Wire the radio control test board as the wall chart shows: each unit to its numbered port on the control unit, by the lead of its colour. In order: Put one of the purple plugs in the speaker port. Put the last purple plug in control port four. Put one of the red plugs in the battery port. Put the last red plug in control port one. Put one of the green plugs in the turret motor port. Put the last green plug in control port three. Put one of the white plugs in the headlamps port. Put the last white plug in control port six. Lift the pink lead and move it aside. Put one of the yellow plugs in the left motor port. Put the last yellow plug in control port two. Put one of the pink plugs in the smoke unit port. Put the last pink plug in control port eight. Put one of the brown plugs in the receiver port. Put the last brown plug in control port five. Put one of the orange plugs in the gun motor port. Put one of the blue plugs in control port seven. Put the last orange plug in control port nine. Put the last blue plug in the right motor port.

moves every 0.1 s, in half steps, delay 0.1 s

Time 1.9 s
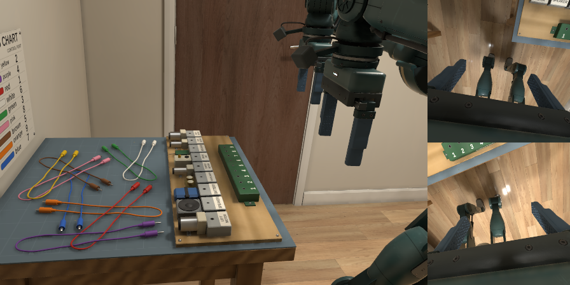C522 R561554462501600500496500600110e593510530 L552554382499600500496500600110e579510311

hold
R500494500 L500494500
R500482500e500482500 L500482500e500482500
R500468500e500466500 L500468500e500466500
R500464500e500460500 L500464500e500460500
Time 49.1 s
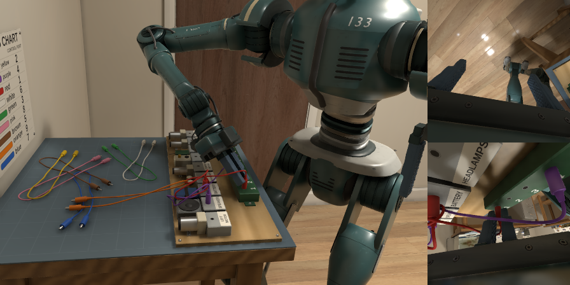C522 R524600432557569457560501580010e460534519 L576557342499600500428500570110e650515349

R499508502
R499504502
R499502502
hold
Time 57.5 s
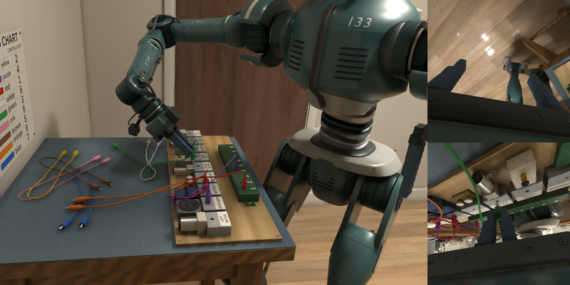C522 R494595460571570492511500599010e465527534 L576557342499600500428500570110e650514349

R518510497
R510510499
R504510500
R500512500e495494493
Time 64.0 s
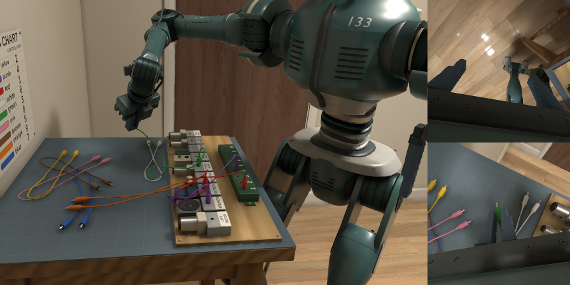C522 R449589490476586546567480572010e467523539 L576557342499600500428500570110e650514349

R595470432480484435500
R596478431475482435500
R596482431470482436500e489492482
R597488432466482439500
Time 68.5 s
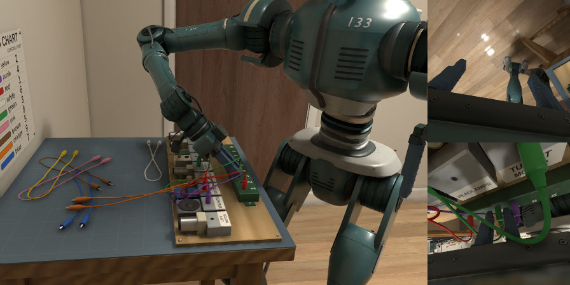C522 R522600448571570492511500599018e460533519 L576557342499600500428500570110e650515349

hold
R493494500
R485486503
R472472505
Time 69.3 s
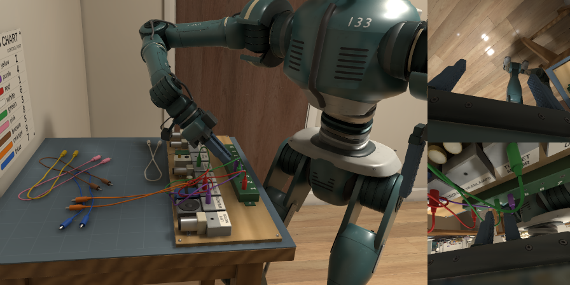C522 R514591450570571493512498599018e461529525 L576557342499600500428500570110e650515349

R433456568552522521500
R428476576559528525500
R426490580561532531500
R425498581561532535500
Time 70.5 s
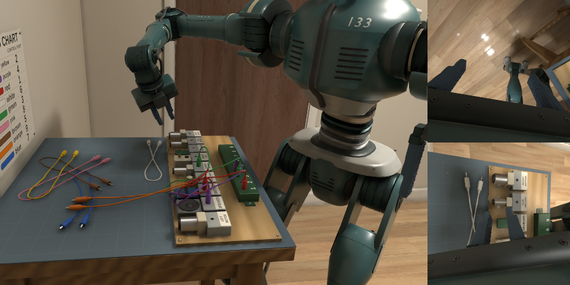C522 R470585496520585549588462529026e470522543 L576557342499600500428500570110e650515349

R443548566525528556500
R458546549517518542500
R474540529509510524500
R488530514505504512500
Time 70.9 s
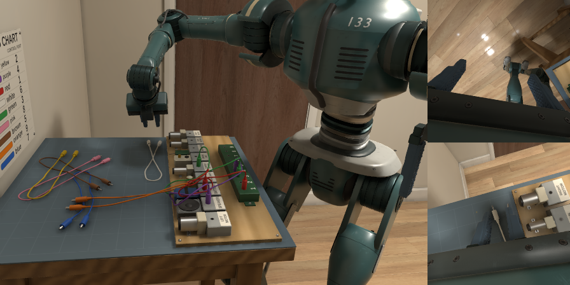C522 R458595510500578563600495506026e471523545 L576557342499600500428500570110e650515349

R494520506
hold
hold
R498502499498496499496
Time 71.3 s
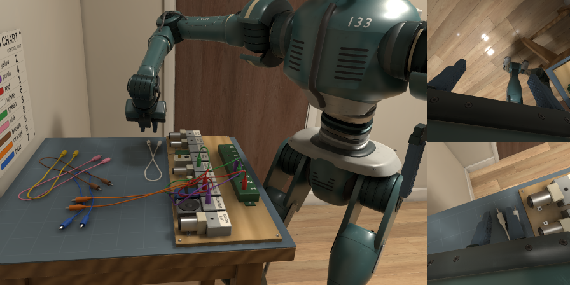C522 R457599512497576564600500504026e471524544 L576557342499600500428500570110e650515349

R499514497498484499500
R500526496500472500500
R501540494500472500500
R500546496500482500500
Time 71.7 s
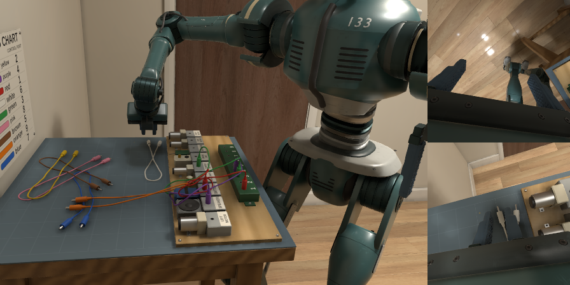C522 R457602511491577563599500515022e471525543 L576557342499600500428500570110e650515349

R498538499500492500500
R498522499
R500510500
R500502500500500500478
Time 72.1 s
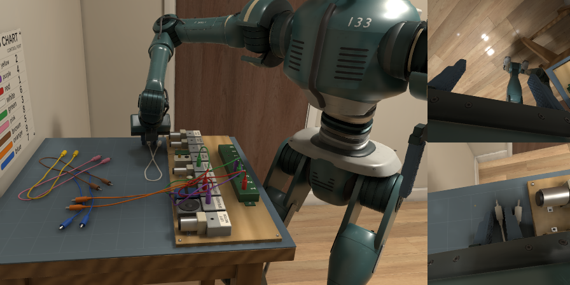C522 R457610511485577562597500524022e469527541 L576557342499600500428500570110e650515349

R500500500
hold
hold
R500498500
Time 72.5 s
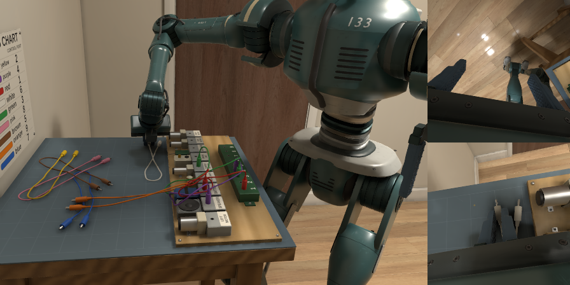C522 R457610511485577562597500524010e469527541 L576557342499600500428500570110e650515349

R500490500
R501478498
R505456491499498497500
R512438479497498494500
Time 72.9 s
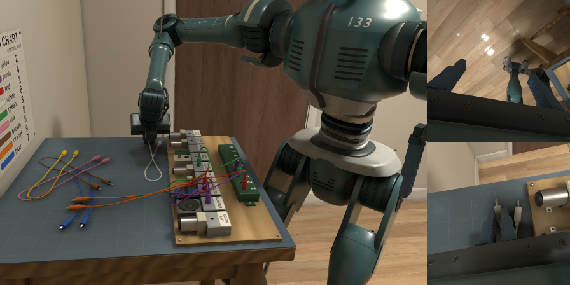C522 R457608511485577562597500524010e469526541 L576557342499600500428500570110e650515349

R521426456487492474500
R528422435479486453500
R535432423470480441500
R538446418463476437500
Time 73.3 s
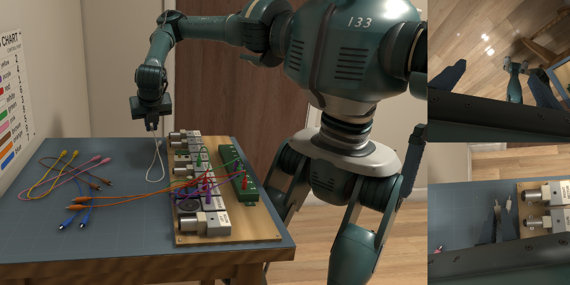C522 R461593502496584555594485530010e471523544 L576557342499600500428500570110e650515349

R538458414455474437500
R540468410449474440500
R540476410444474445500
R540484410440474447500
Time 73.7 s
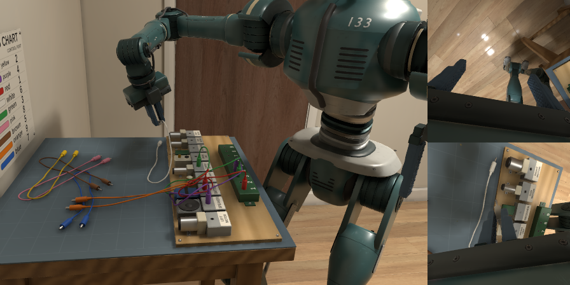C522 R469583484528591529573460555010e469522542 L576557342499600500428500570110e650515349

R543492409436476454500
R543500409432478458500
R548510410429480463500e493508489
R548522412430482469500e491514483
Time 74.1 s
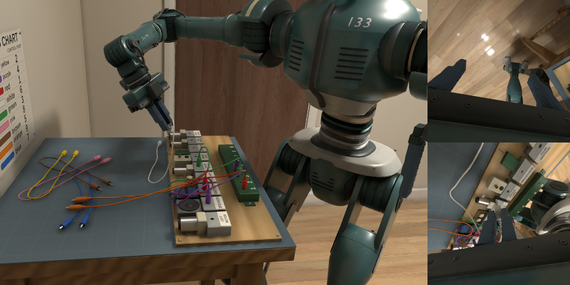C522 R478581466556583497548470583010e468523539 L576557342499600500428500570110e650515349

R548536426446488478500e488518477
R544548444464494486500
R533546466
R520536486494500499500
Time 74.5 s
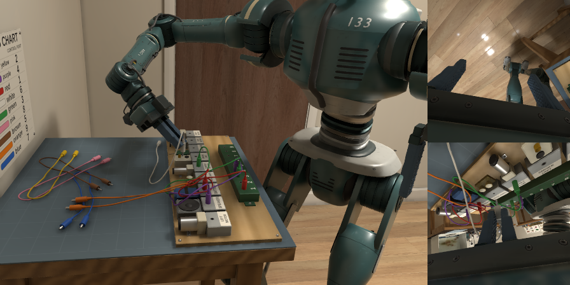C522 R488587450571565474536498593010e465527535 L576557342499600500428500570110e650515349

R511524497
R505516499
R503508499
hold
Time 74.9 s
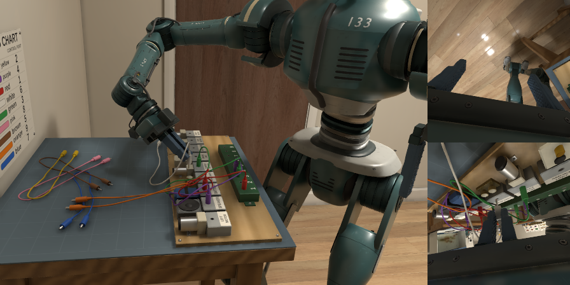C522 R491593448572564472536500593010e465529533 L576557342499600500428500570110e650515349

hold
hold
hold
hold
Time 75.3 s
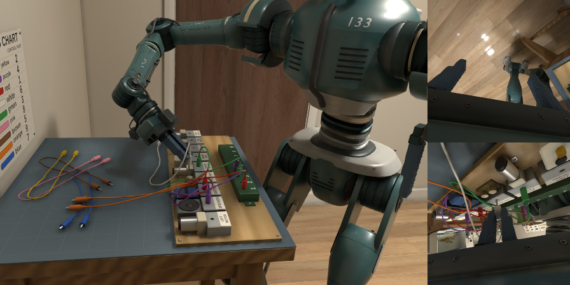C522 R491593448571564472536500593010e465529533 L576557342499600500428500570110e650515349

hold
hold
R509500496
R520502493
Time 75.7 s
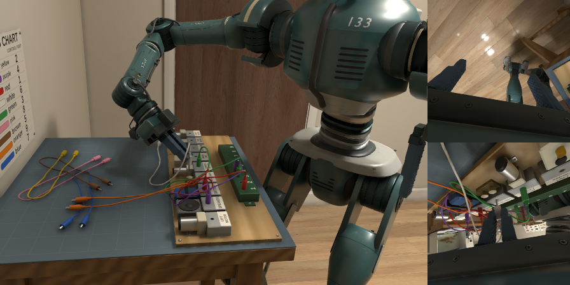C522 R491593448571564472536500593010e465529533 L576557342499600500428500570110e650515349

R528504488499500497500
R530504488
R528506488
R521510491
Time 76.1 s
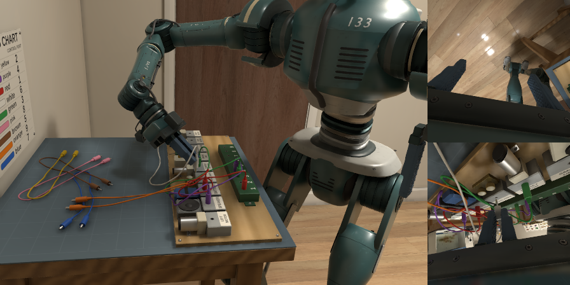C522 R496594446572563472536500593010e464530531 L576557342499600500428500570110e650515349

R512510495
R503510499
R500512500
R498514499
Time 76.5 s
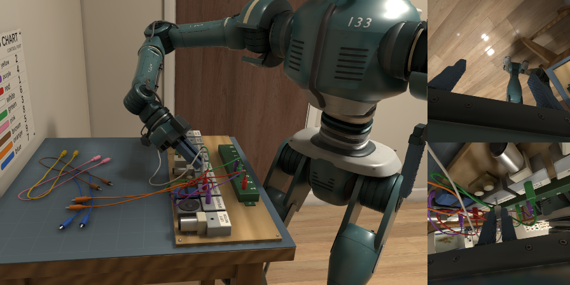C522 R499596445572563472536500593010e464531530 L576557342499600500428500570110e650515349

R500516500
R500518500
R500520500
R499522502
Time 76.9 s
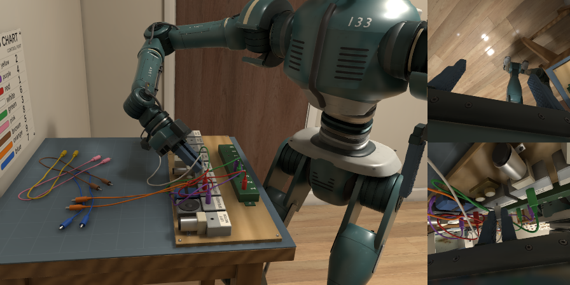C522 R499598445573563472536500593010e464532529 L576557342499600500428500570110e650515349

R499522502
hold
R500506500
R500502500
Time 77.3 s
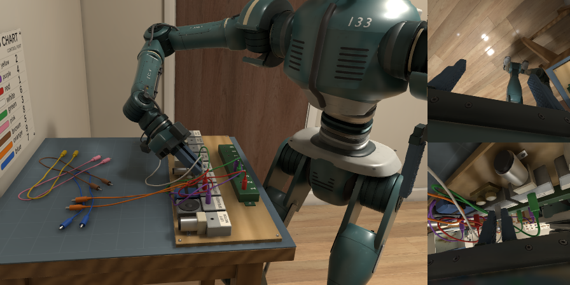C522 R499600445573562471536500593010e464533529 L576557342499600500428500570110e650515349

R500500500
hold
hold
R500504500
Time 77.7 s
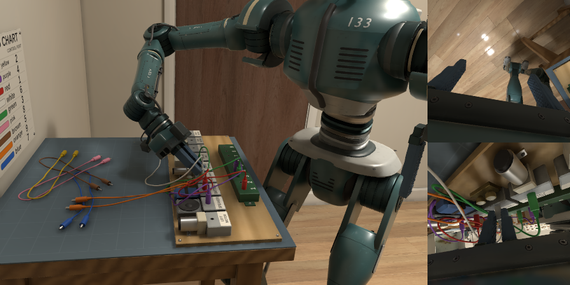C522 R499600445572563472536500593010e464532529 L576557342499600500428500570110e650515349

R500508500
R500512500
R500516500
hold
hold
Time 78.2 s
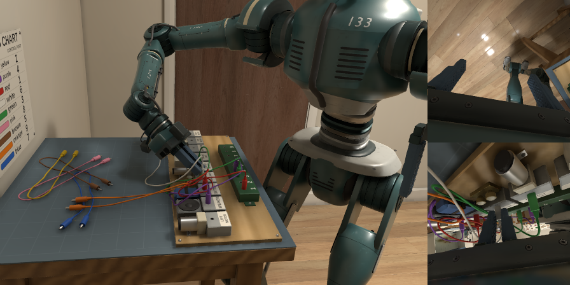C522 R499600445573562472536500593010e463533529 L576557342499600500428500570110e650515349

R500510500
R502504501
R502502501
hold
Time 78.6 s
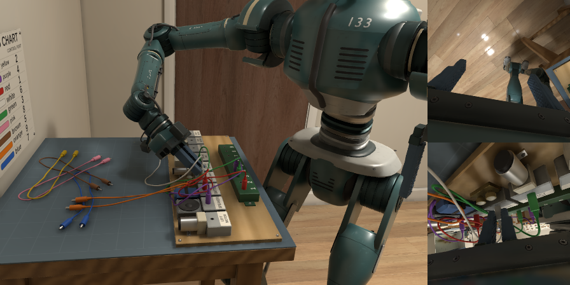C522 R499600445573563472536500593010e464533529 L576558342499600500428500570110e650515349

hold
R500502500
R500502500500500500510
R500502500500500500508
hold
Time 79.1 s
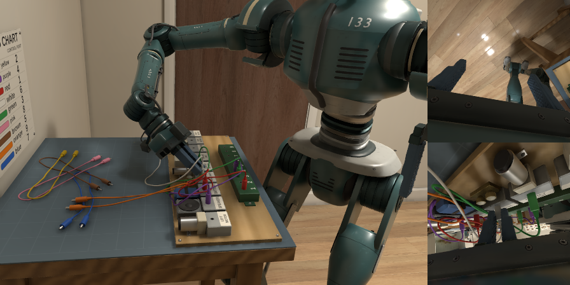C522 R499600445572563472536500593014e464533529 L576557342499600500428500570110e650515349

hold
hold
R494494503
R484486507
R472476512
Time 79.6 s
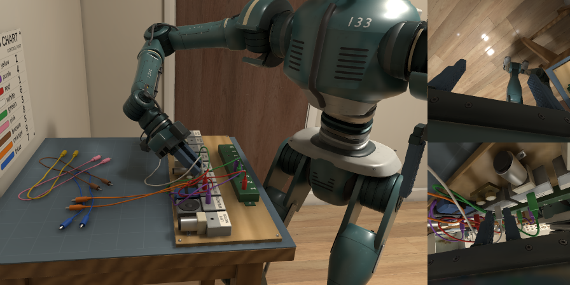C522 R498599445572563472536500593018e464532529 L576557342499600500428500570110e650515349

R463464516502500501500
R462440529511502502500
R465422544521506503508
R465430565543512509500
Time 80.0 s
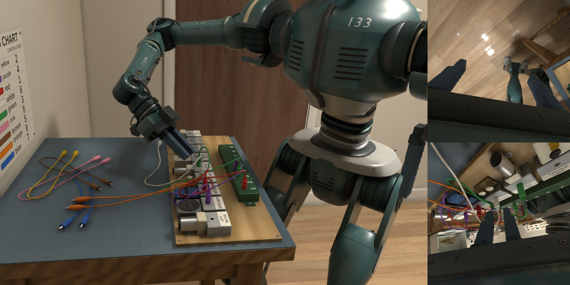C522 R491589450571565474537496593018e465529534 L576557342499600500428500570110e650515349

R460452581564516516500
R460476590575522522500
R461492591575526527500
R463504592573528533500
